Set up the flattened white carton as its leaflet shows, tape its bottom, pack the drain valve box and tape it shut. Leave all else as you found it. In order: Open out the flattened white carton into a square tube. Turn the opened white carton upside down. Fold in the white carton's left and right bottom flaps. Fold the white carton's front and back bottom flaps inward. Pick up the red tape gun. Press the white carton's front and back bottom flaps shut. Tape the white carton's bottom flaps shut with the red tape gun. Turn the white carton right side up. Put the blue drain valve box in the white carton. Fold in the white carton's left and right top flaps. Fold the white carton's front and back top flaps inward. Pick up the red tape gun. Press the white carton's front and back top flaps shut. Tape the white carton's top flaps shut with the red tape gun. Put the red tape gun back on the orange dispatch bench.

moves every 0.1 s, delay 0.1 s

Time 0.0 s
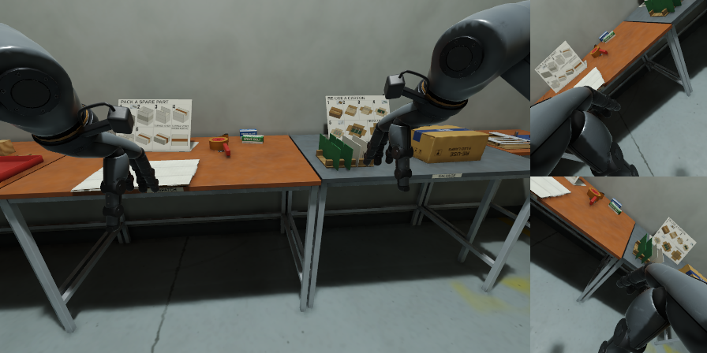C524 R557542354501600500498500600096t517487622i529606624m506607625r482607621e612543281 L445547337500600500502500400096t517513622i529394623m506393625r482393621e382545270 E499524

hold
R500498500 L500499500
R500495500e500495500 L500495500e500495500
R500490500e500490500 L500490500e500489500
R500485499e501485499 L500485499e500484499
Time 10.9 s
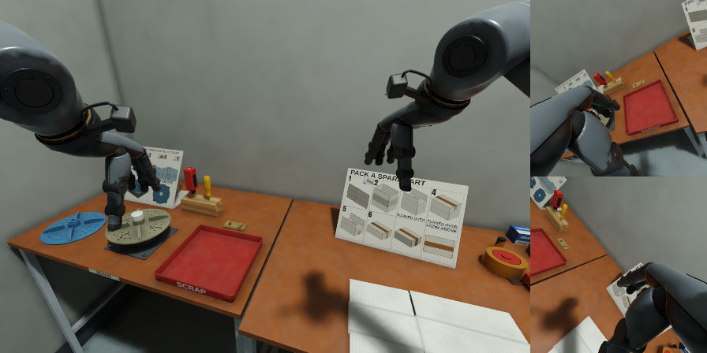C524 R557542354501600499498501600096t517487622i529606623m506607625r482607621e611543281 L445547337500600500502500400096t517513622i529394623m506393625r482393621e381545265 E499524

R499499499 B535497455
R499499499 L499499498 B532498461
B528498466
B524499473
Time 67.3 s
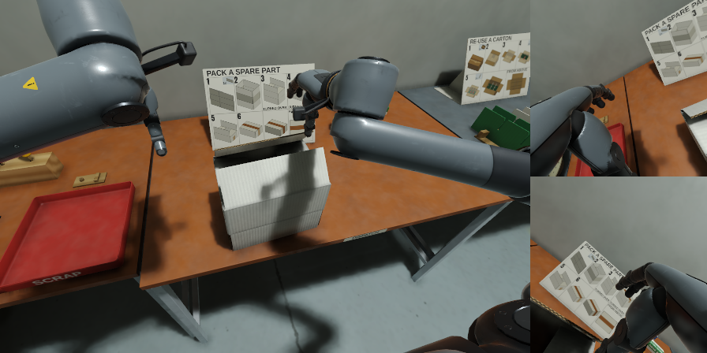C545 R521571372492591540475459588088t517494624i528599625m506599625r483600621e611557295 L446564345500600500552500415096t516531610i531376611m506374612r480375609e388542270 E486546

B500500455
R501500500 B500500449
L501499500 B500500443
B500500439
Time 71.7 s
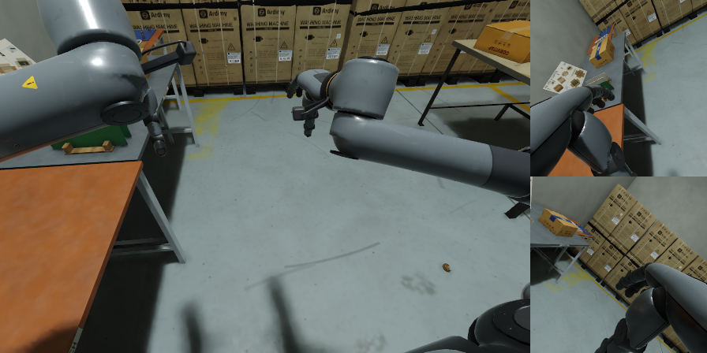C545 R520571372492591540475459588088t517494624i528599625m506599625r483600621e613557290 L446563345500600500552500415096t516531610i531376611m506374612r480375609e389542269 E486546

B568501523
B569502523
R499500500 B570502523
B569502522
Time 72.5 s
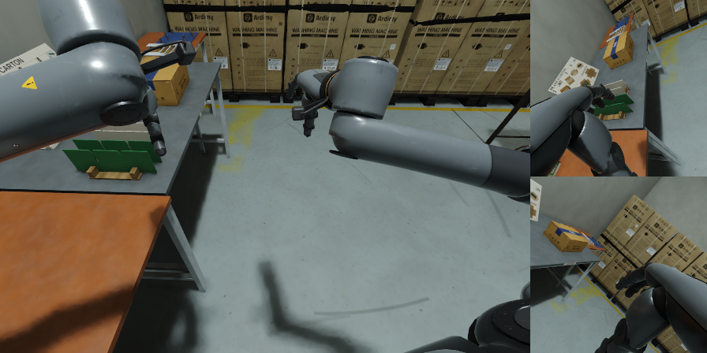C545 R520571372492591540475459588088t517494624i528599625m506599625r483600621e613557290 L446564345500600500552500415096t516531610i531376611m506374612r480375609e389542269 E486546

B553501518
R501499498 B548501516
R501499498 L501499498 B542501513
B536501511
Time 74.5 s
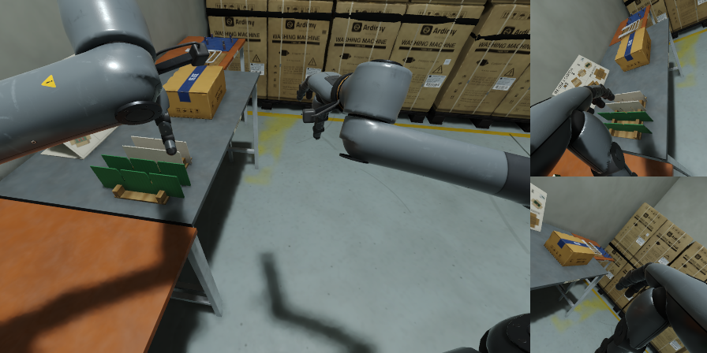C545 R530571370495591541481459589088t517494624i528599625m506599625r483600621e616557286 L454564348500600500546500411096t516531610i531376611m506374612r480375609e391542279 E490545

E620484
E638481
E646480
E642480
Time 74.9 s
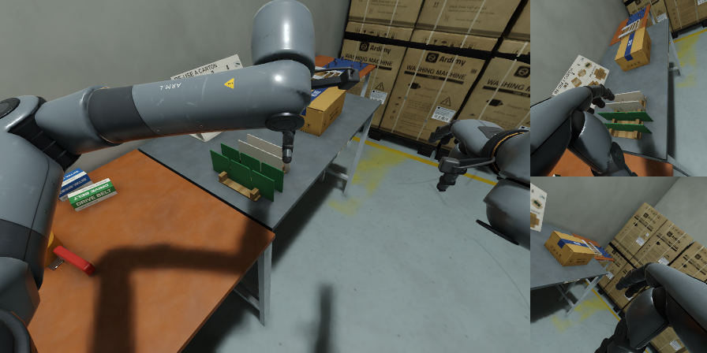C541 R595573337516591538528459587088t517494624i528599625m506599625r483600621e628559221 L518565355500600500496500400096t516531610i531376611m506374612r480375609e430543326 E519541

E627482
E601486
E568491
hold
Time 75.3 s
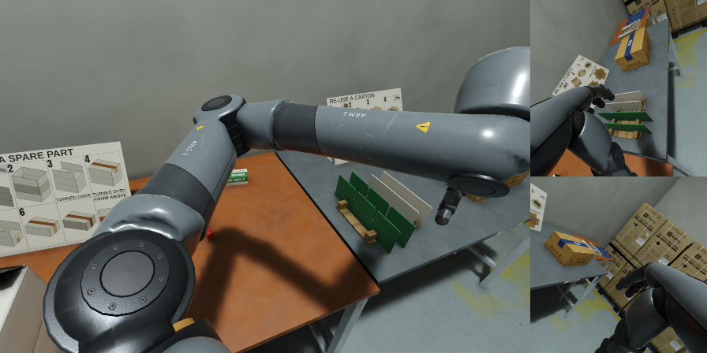C537 R636574273533591525568459561088t517494624i528599625m506599625r483600621e606560156 L579567328500600500446500416096t516531610i531376611m506374612r480375609e488545348 E550537

hold
hold
hold
hold
hold
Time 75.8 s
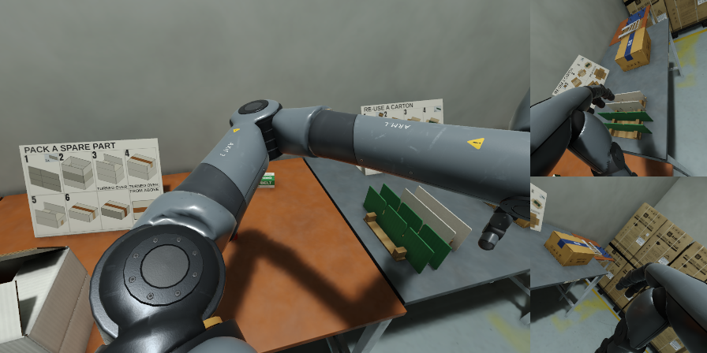C536 R640574261535591522573459555088t517494624i528599625m506599625r483600621e599560148 L587567321500600500439500421096t516531610i531376611m506374612r480375609e499545349 E555536

hold
L500509510494504501500
L499518521488509503500
L495523532485510502500
L492525538485510500500
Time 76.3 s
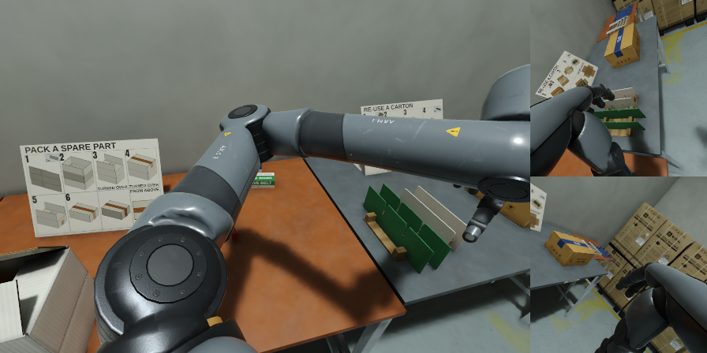C536 R640574261535591522573459555088t517494624i528599625m506599625r483600621e599560148 L587572326497599488432489427096t516531610i531376611m506374612r480375609e494548350 E555536

L488527542486509499500
L484527543488507497500
L480527543490504496500
L477526542492502496500e463500498
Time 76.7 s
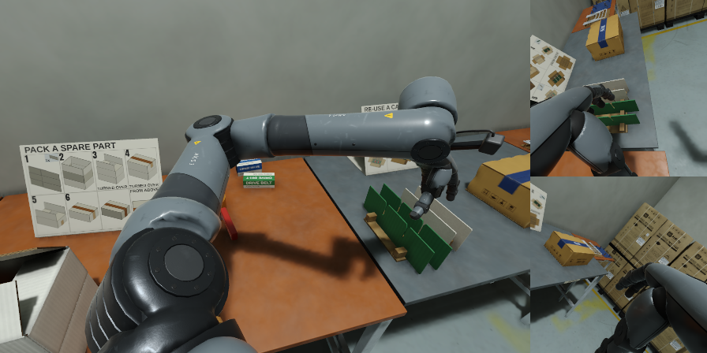C536 R640574261535591522573459555088t517494624i528599625m506599625r483600621e599560148 L581584344497595469423478440096t516531610i531376611m506374612r480375609e477553352 E555536

L474525541494501496500e464496496
L472525540496501496500e467497495
L470524538497500496500e468495493
L468523536498499496500e471490492
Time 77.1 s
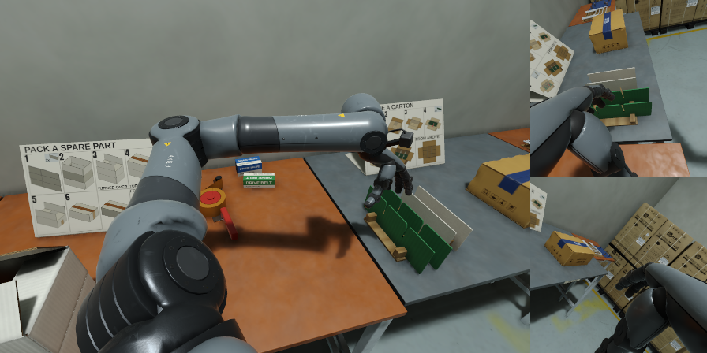C536 R640574261535591522573459555088t517494624i528599625m506599625r483600621e599560148 L569595361502592461421478443096t516531610i531376611m506374612r480375609e461553350 E555536

L466522535500499496500
L464522534500498497500
L463521532500498498500
L461521530501497498500
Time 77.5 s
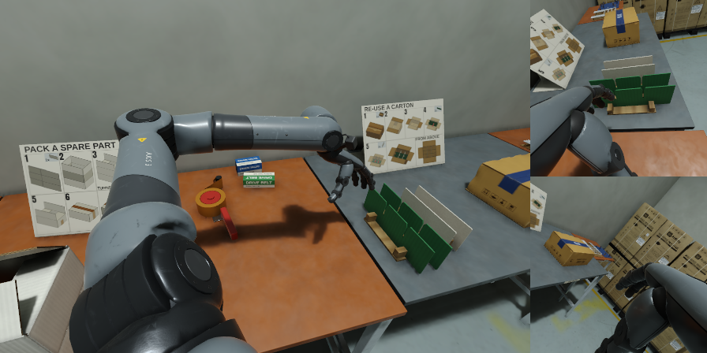C536 R640574261535591522573459555088t517494624i528599625m506599625r483600621e599560148 L554604376508591460420482442096t516531610i531376611m506374612r480375609e449548347 E555536

L460519529502497498500
L458518528503497499500
L456517525503497499500
L455516524504497499500
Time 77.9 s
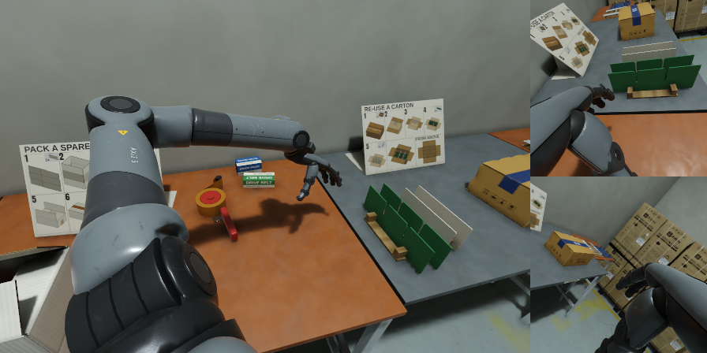C536 R640574261535591522573459555088t517494624i528599625m506599625r483600621e599560148 L536612389512593464422486438096t516531610i531376611m506374612r480375609e442541342 E555536

L454515523504497500500
L453513522504497501500
L452511520505497501500
L451509519505497502500
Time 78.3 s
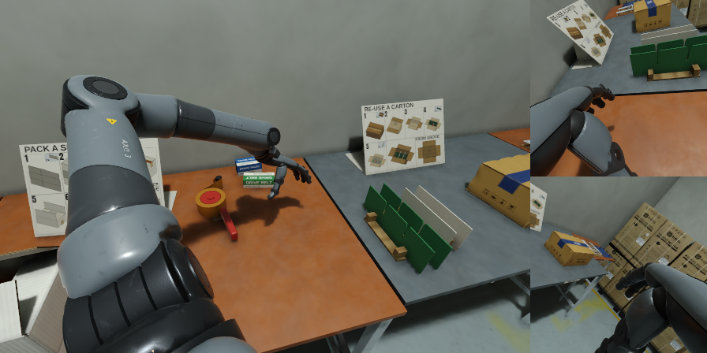C536 R640574261535591522573459555088t517494624i528599625m506599625r483600621e599560148 L516618399514595471425491434096t516531610i531376611m506374612r480375609e439533338 E555536

L450505517505497502500
L450502516505497502500
L449501514506497503500
L449501513506497504500
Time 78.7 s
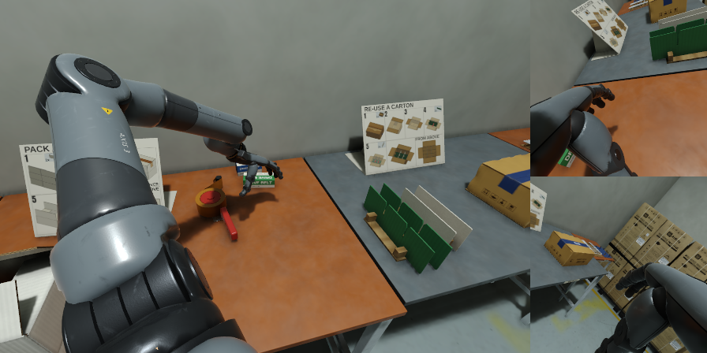C536 R640574261535591522573459555088t517494624i528599625m506599625r483600621e599560148 L494620407513597480429495430096t516531610i531376611m506374612r480375609e438526335 E555536

L450500512506498504500e492495493
L450500510506498504500e489497492
L449500509506498505500e490498492
L448501508506498506500e489500491
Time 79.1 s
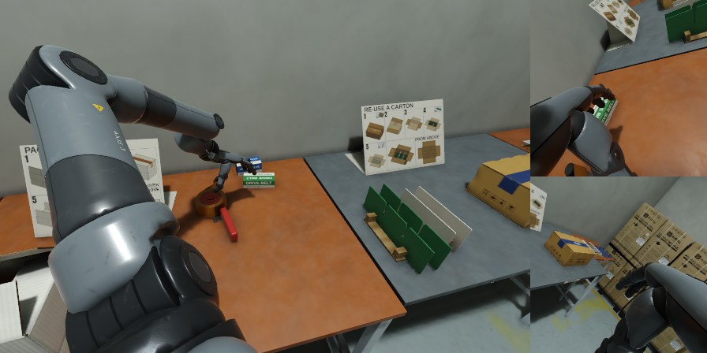C536 R640574261535591522573459555088t517494624i528599625m506599625r483600621e599560148 L471621412508599490432498427096t516531610i531376611m506374612r480375609e435523331 E555536

L449500507507498505500e488501490
L452500506507498505500e489501491
L470500503504498504500e493501495
L490500501
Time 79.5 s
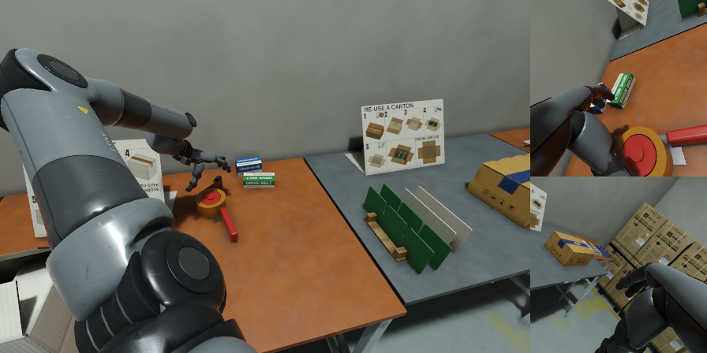C536 R640574261535591522573459555088t517494624i528599625m506599625r483600621e599560148 L449621415501600500434500425096t516531610i531376611m506374612r480375609e430524327 E555536

hold
hold
L500500499
L499502499
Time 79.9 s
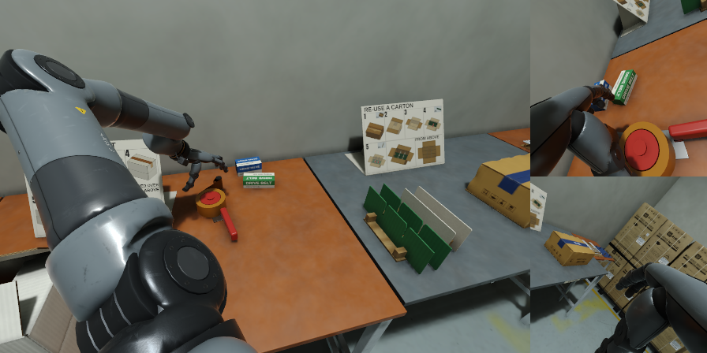C536 R640575261535591522573459555088t517494624i528599625m506599625r483600621e599560148 L448621415500600500435500424096t516531610i531376611m506374612r480375609e429524327 E555536

L500512501
L501523502500501500500
L501528503
L501526503
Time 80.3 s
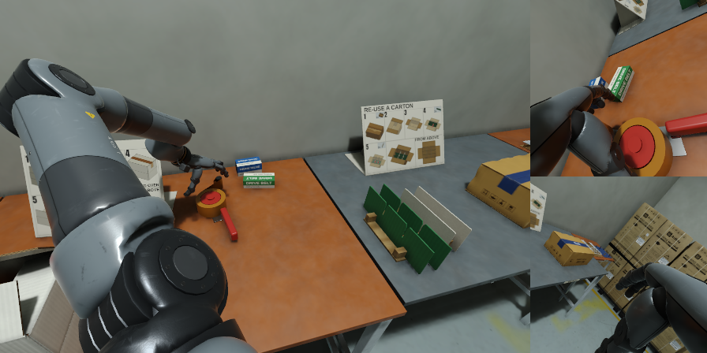C536 R640575261535591522573459555088t517494624i528599625m506599625r483600621e599560148 L448628416500600500434500425096t516531610i531376611m506374612r480375609e430527329 E555536

L501515501
hold
hold
hold
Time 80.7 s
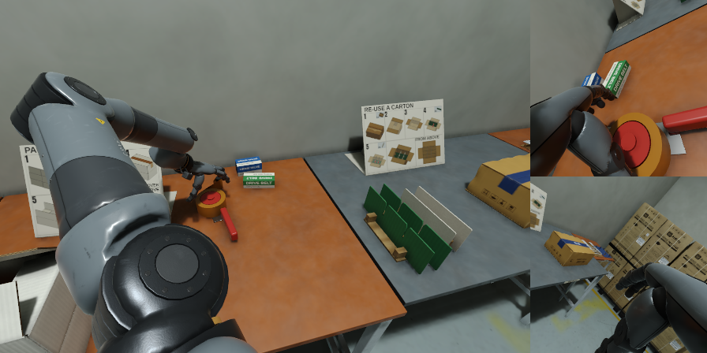C536 R640575261535591522573459555088t517494624i528599625m506599625r483600621e599560148 L449634416500600500434500425096t516531610i531376611m506374612r480375609e431531332 E555536

L500501500
R500505501e500506500 L500506501e498507499
R500514500e500514500 L500513501e499514499
R500521499e500520500 L500520500e501519500
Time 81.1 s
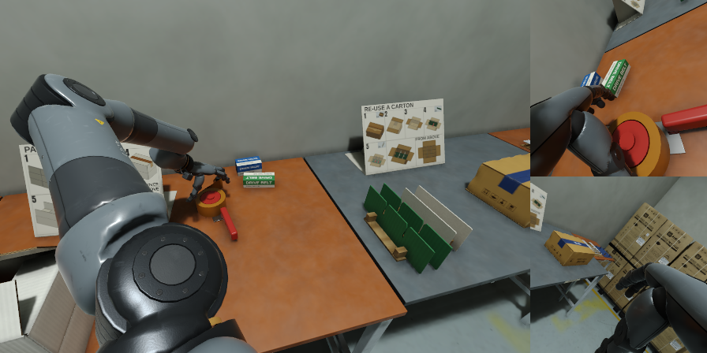C536 R640575261535591522573459555088t517494624i528599625m506599625r483600621e599560148 L449634416500600500434500425096t516531610i531376611m506374612r480375609e431531332 E555536

R500524500e500522500 L499524499e501522501
R500523500e500521500 L500523500e500522501
R500519500e500519500 L500519500e500519500
R500510500e501514501 L500511500e498514497
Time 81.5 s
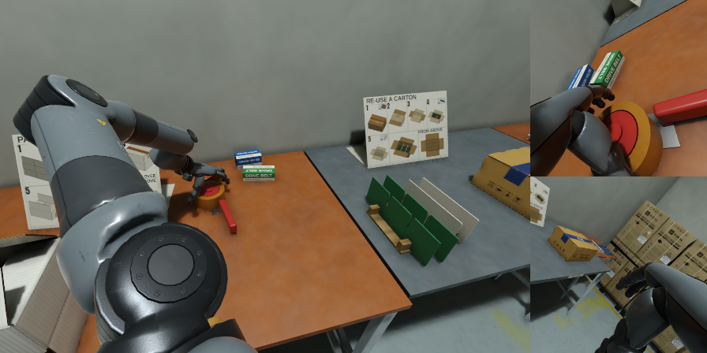C536 R640576261535591522573459555088t517494624i528599625m506599625r483600621e599560148 L448635416500600500434500425096t516531610i531376611m506374612r480375609e431531332 E555536

hold
hold
hold
hold
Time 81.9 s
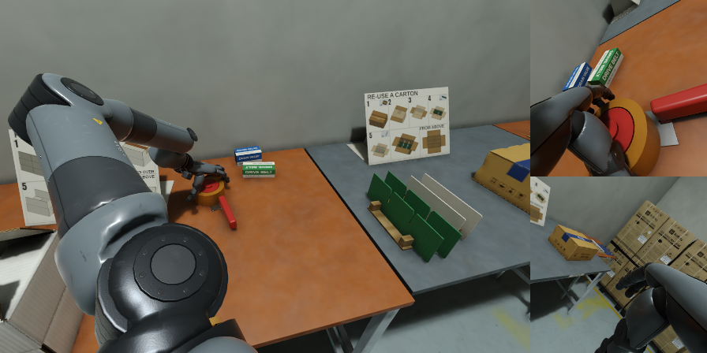C536 R640574261535591522573459555088t517494624i528599625m506599625r483600621e599560148 L448634416500600500434500425096t516531610i531376611m506374612r480375609e430531331 E555536

hold
Lt500497504i499504503m500506504r500504504
Lt500495505
Li499504503m500505504r501505504
Lt500497502i500504503m500505503r501506504
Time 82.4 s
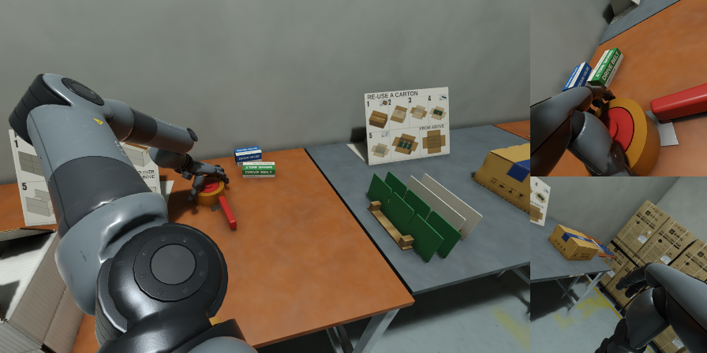C536 R640574261535591522573459555088t517494624i528599625m506599625r483600621e599560148 L448634416500600500434500425096t517528614i531379614m506379616r480378612e430531331 E555536

Li500504503m500505503r501506504
Li500504503m500505503r501506504
Lt500499501i500504503m500504503r501505503
Lt500499500i500504503m500504503r501505503
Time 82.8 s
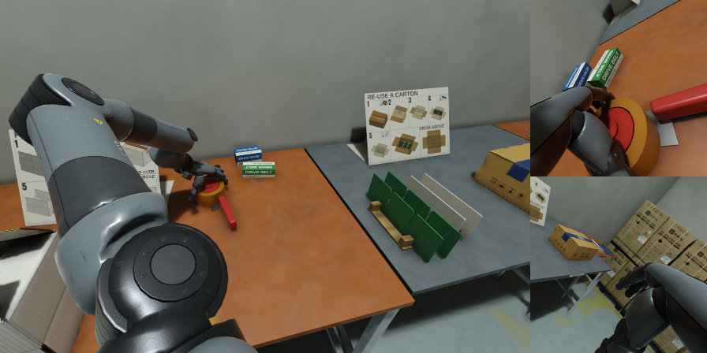C536 R640574261535591522573459555088t517494624i528599625m506599625r483600621e599560148 L448634416500600500434500425096t517525616i530384617m506385619r481385617e430531331 E555536

Lt500497500i500501500m500504503r501505503
Lt500496501i500500499m500505503r501505503
Lt500495502i500499499m500505502r501505502
Lt500495503m500506502r501506501
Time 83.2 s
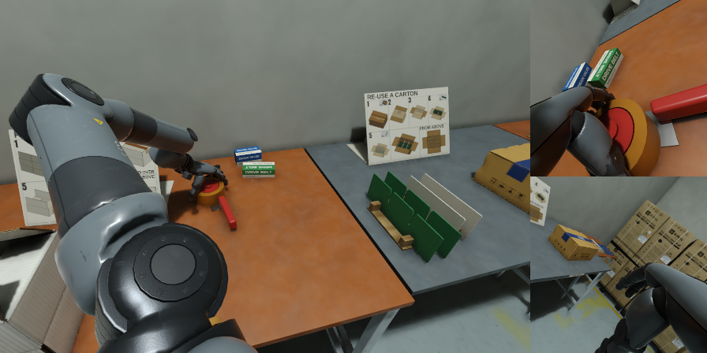C536 R640574261535591522573459555088t517494624i528599625m506599625r483600621e599560148 L448634416500600500434500425096t517521617i530385618m506390623r482392621e430531331 E555536

Li500498499m500501500r500505500
Lt500496503r500505500
Lt500495503r500505500
Lt500493502i500504502m500503501r500495500
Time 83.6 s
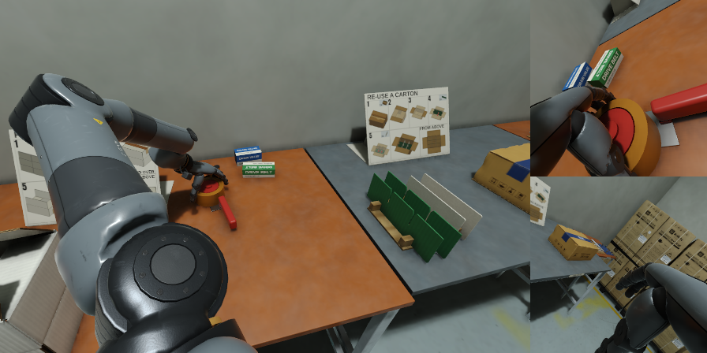C536 R640574261535591522573459555088t517494624i528599625m506599625r483600621e599560148 L448634416500600500434500425096t517518620i530383617m506391623r482398621e430531331 E555536

Lt500477505i499512505m500510502
Lt500462504i499520506m500516502
Lt500461503i499521506m500518502r500501501
Li499520505m500520502r500507502
Lt501467502i499519505
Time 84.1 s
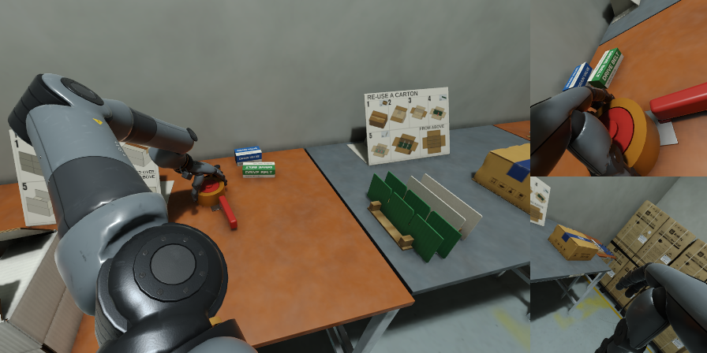C536 R640574261535591522573459555088t517494624i528599625m506599625r483600621e599560148 L448634416500600500434500425096t517507622i530389619m506391624r482393621e430531331 E555536

Li499518505
Li499518505m500521502r500501500
R500498500 L500498500
R500491500e500491500 L500492500e501491501
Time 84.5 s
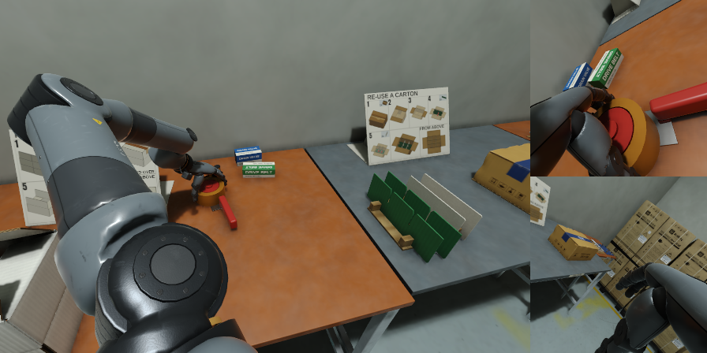C536 R640574261535591522573459555088t517494624i528599625m506599625r483600621e599560148 L448634416500600500434500425096t516508622i530389619m506390624r482398623e430531331 E555536

R500483500e500482500 L500483501i499519506e502482502
R500477499e500477500 L501475500i499520506e500477500
R500477498e500477500 L500472499i499520506m500523502e498476498
R500478498e500478500 L500474499i499521506e499477499
